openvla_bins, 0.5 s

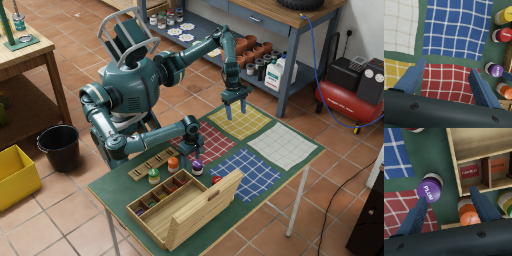R -4 142 1706, 1 75 66, -73 46 -51, 68. L 196 -61 1715, 15 87 46, -81 38 -45, 70. Base. Camera 1333, 0 -76 -65

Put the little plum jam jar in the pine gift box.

146 123 150 128 128 128 158 136 149 144 117 144 129 162 128 128 128
